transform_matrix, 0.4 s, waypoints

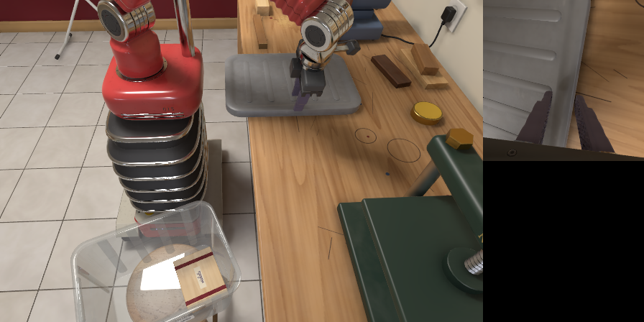R 310 490 916, -32 -1 -95, 95 0 -32, 37. Camera 968 302 1470, -63 3 -78, 5 100 1
matrix: 0.000 0.946 -0.325 0.310 1.000 -0.005 -0.013 0.490 -0.014 -0.325 -0.946 0.916; gripper: 0.037

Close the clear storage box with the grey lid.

matrix: -0.005 0.946 -0.325 0.303 1.000 0.003 -0.008 0.497 -0.007 -0.325 -0.946 0.911
